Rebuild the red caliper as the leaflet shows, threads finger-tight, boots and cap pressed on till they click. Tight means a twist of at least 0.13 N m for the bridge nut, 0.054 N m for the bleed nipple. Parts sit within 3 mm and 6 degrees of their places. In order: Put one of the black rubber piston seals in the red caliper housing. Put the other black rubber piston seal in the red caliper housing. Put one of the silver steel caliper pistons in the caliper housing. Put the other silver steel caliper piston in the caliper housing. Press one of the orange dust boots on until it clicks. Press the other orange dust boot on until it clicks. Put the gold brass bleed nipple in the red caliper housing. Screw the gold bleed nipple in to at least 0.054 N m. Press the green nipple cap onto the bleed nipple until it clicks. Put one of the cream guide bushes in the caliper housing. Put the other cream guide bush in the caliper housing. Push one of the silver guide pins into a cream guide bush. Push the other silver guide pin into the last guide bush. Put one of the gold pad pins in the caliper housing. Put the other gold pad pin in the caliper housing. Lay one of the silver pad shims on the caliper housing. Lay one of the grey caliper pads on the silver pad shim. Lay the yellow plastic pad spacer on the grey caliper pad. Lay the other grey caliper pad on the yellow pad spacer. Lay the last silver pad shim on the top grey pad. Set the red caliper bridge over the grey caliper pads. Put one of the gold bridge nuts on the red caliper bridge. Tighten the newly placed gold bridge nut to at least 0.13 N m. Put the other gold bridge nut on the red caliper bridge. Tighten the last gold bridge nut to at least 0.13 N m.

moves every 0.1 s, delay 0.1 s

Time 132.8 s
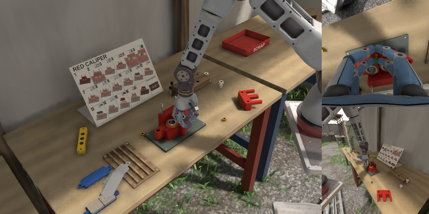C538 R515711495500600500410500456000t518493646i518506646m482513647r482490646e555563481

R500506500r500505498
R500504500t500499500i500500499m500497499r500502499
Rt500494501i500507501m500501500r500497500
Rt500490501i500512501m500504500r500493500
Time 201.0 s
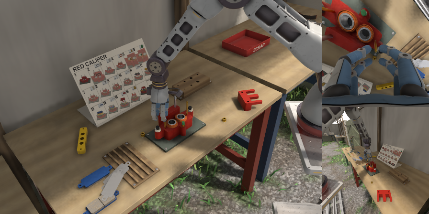C538 R489702498498600499480498402017t518483647i518516647m482516647r482484647e550568480

R499468499
R497462495t500499500i500502500m500502500r500498500
R489461483501501499500t500495500i500505500m500506500r500494500
R480469469t500492500i500508500m500509500r500491500
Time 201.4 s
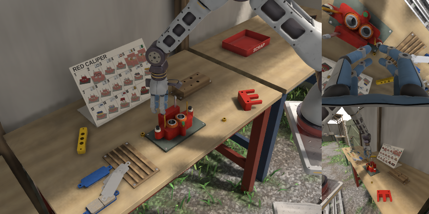C538 R488690497498600499480498402017t518483647i518517647m482516647r482484647e555562478

R473491459500502498500t500489500i500511500m500511500r500489500
R470511455500503499500t500489500i500512500m500512500r500488500
R469525453500503499500t500489500i500512500m500512500r500488500
R470528454500503499500t500489500i500512500m500512500r500488500
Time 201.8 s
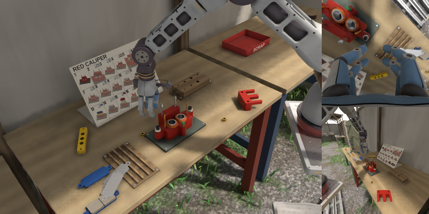C538 R477685481500600500477500403039t518472647i518527647m482527647r482473647e551564469

R471531456t500489500i500512500m500512500r500488500
R471531456499502500500t500488500i500512500m500512500r500488500
R471531456499503500500t500488500i500512500m500512500r500488500
R471532456500503500500t500489500i500512500m500512500r500488500
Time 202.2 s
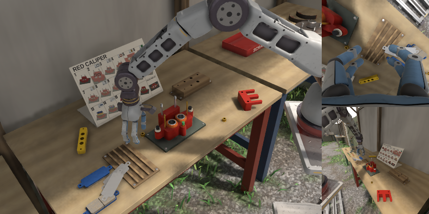C538 R463697462502600500474500403066t518458647i518541647m482541647r482459647e539579459

R472532456500503500500t500489500i500512500m500512500r500488500
R472531457499502500500t500490500i500511500m500511500r500489500
R474529461499502500500
R477526466500502500500
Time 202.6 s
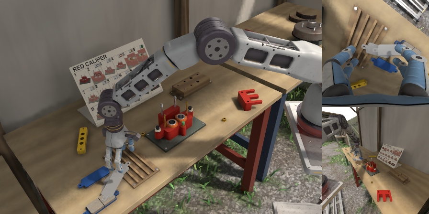C538 R450711444503600499470500405094t518444647i518555647m482555647r482445647e530600449

R483520475
R490514484
R495507493499501501500
hold
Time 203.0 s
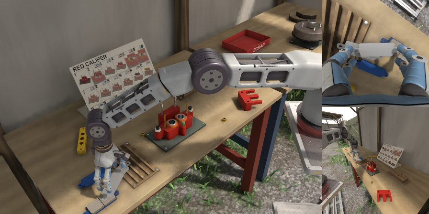C538 R443720433503600500468501405101t518441647i518559647m482559647r482441647e526618443

hold
hold
R500508501502500500500
R499515500503500500500
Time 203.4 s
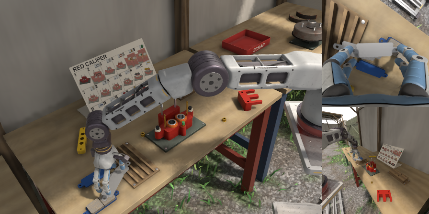C538 R442721432503600499467500406101t518441647i518559647m482559647r482441647e526619443

R500518500
R500514500501501500500
R500508500
hold
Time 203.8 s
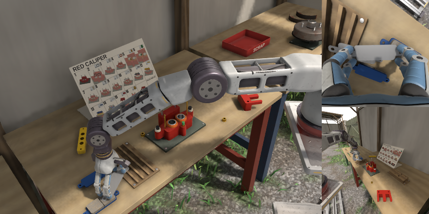C538 R442727433503600502467503406101t518441647i518559647m482559647r482441647e526625442

hold
Rt500503500m500498500
Rt500506500i500496500m500495500r500503500
Rt500509500i500493499m500491500r500507499
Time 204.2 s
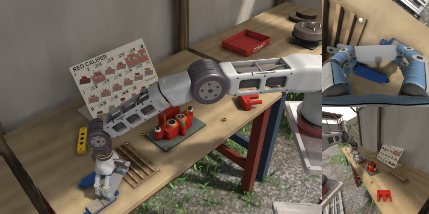C538 R442727433503600502466502406101t518442647i518559647m482559647r482441647e526625442

Rt500510500i500490499m500488500r500510499
Rt500508500i500489500m500487500r500504500
Rt500506500i500494500m500494500r500496500
Rt500498501i500492501m500492501r500507501
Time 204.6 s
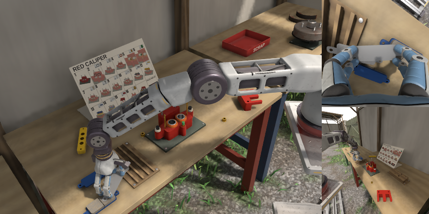C538 R442727433503600502466503406085t518450647i518551646m482551646r482448646e526626442

Rt500509500i500479499m500479499r500523499
Rt500519499i500466496m500466496r500537496
Rt500522498i500462494m500462494r500540494
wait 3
R501492502
R504482505
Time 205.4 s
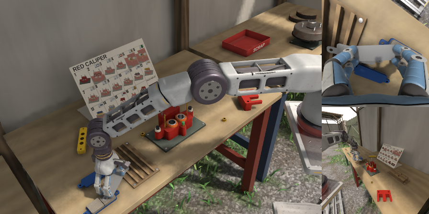C538 R442727433503600502466503406084t519449647i518550647m482550647r482448647e526626442

R512474516500503501500
R522472529500506501500
R530470539500507500500
R533471542500508500500
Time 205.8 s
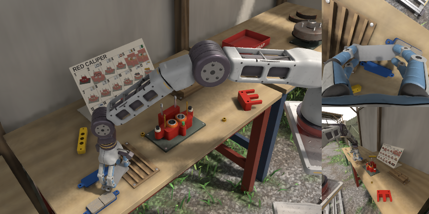C538 R447718439502600502462502407084t519449647i518549647m482550647r482447647e528608445

R534472543499508500500
R534472544499508500500
R534472544500509500500
R535473544500509500500
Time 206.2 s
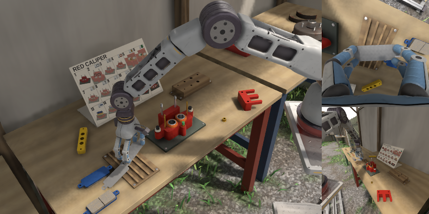C538 R462706457501600500452501412084t519449647i518549647m482550647r482447647e536584456

R535475545500508500500
R535478546500508500500
R536482546500509500500
R537486547500510500500
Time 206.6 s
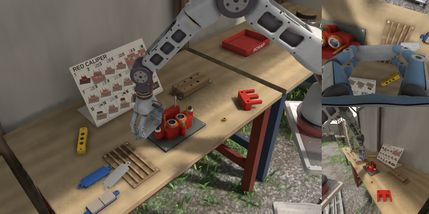C538 R478695476500600500441500419084t519449647i518549647m482550647r482447647e547568466

R538492548500509500500
R538496548500509499500
R535499545500509499500
R529502539501507500500
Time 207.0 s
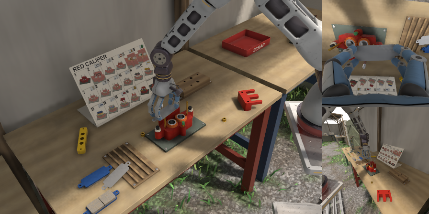C538 R495691496500600500430499428084t519449647i518549647m482550647r482447647e557559477

R520508525501505499500
R510513513
R503510504
hold
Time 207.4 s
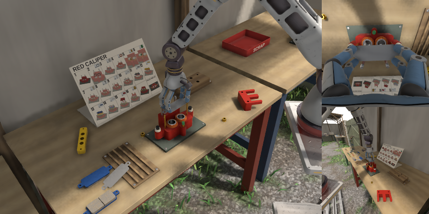C538 R505694507500600500425500434084t519449647i518549647m482550647r482447647e561558484

hold
hold
R499502500500501500500
R498504500500502500500
